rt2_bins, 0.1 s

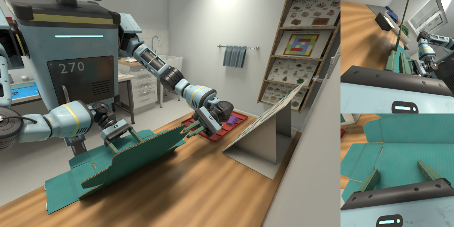R 377 16 18, 79 19 -59, 24 -97 0, 105. L 570 147 126, -11 -99 -11, -83 4 55, 12. Base. Camera 854 -231 442, -63 63 -45, 71 71 1

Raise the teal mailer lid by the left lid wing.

0 128 128 128 128 128 128 12 128 128 121 142 148 135 240 128 128 128
